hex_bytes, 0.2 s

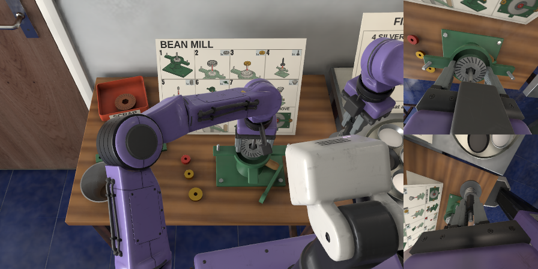R 330 712 475, 0 100 0, 49 0 -87, 18. L 115 858 508, 0 100 0, 100 0 -6, 69. Base. Camera 979, -2 84 54, 100 3 0

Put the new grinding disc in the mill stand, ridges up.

800800800800800800FEF8008058168008008005EC800800800
